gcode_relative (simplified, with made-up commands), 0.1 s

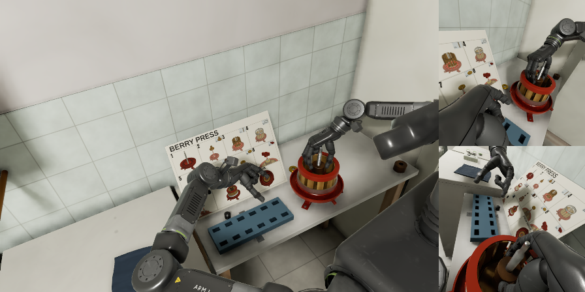R 444 -270 135, -21 21 -95, 65 76 2, 38, tips 15 19 124, 24 72 126, 6 72 125, -10 43 56, -22 42 51. L 456 -31 172, -55 -50 -67, -67 74 0, 59, tips 15 3 124, 15 -97 126, 7 -44 74, -10 -40 66, -21 -39 60. Base. Camera -66 387 883, 69 -37 -62, -54 -83 -10

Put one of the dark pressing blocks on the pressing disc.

T1 G91 G1 X0.1 Y0.2 Z-0.6 A0.0 B0.0 C0.0 S23.6
T1 M100 (thumb) 0.0 -4.0 1.0
T1 M100 (index) 0.0 2.0 1.0
T1 M100 (middle) 0.0 1.0 1.0
T2 G91 G1 X0.0 Y0.0 Z0.0 A0.0 B0.0 C0.0 S58.7
